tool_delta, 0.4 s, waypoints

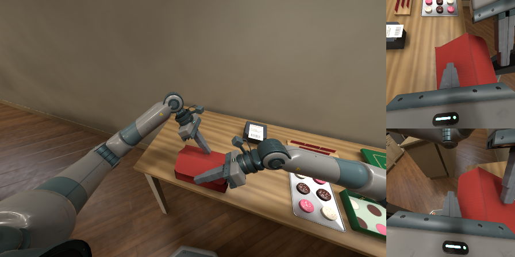R 19 494 243, -80 60 0, 27 36 89, 0. L 62 514 389, 53 81 -26, -28 -12 -95, 0. Base. Camera 666, 0 70 72, 100 0 0

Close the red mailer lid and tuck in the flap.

R498500504500500500501 L500501501500500500500 B500500500
